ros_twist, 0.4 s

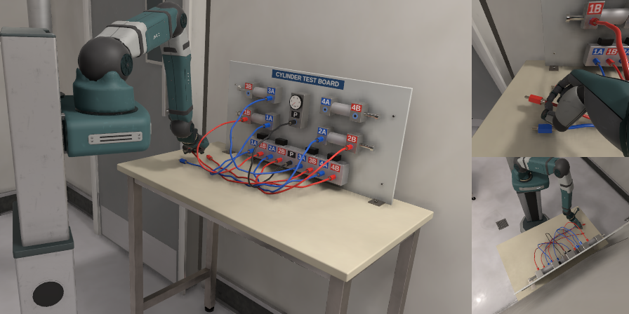R 450 481 883, -8 65 -75, 99 10 -3, 0, tips 18 36 106, 19 50 108, 7 44 68. Base. Camera -115 -1030 1396, 42 85 -31, 90 -43 5

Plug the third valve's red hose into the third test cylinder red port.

twist: {linear: {x: -0.200, y: -0.095, z: 0.020}, angular: {x: 0.14, y: 0.36, z: -0.14}}
gripper: {position: 0.000}
thumb: {thumb_x: 0.000, thumb_y: 0.003, thumb_z: 0.000}
index: {index_x: 0.002, index_y: -0.002, index_z: -0.001}
middle: {middle_x: 0.000, middle_y: 0.000, middle_z: -0.009}
cmd_vel: {linear: {x: 0.000, y: 0.000}, angular: {z: 0.000}}
